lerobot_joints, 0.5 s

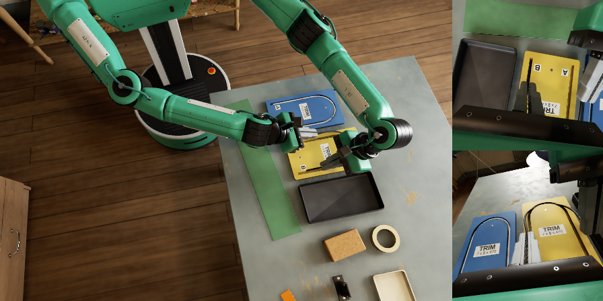R joints 75 -18 -80 39 -70 39 -48, 675 371 882, 9 86 -51, 99 -10 0, 3. L joints 75 28 -43 34 -103 102 -95, 781 369 883, -5 -47 -88, -99 11 0, 3. Torso joints 547. Camera 939 53 1685, -34 6 -94, 29 96 -4
{"right_j1.pos": 74.7, "right_j2.pos": -18.1, "right_j3.pos": -79.9, "right_j4.pos": 39.2, "right_j5.pos": -70.4, "right_j6.pos": 38.5, "right_j7.pos": -48.5, "right_grip.pos": 3, "left_j1.pos": 74.9, "left_j2.pos": 28.1, "left_j3.pos": -42.8, "left_j4.pos": 33.5, "left_j5.pos": -102.6, "left_j6.pos": 102.2, "left_j7.pos": -94.7, "left_grip.pos": 3, "t1.pos": 547.0}

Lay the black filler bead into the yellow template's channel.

{"right_j1.pos": 74.5, "right_j2.pos": -18.3, "right_j3.pos": -81.1, "right_j4.pos": 38.0, "right_j5.pos": -70.9, "right_j6.pos": 39.1, "right_j7.pos": -47.9, "right_grip.pos": 0, "left_j1.pos": 73.4, "left_j2.pos": 28.0, "left_j3.pos": -41.6, "left_j4.pos": 32.1, "left_j5.pos": -100.8, "left_j6.pos": 101.6, "left_j7.pos": -96.2, "left_grip.pos": 0, "t1.pos": 547.0}
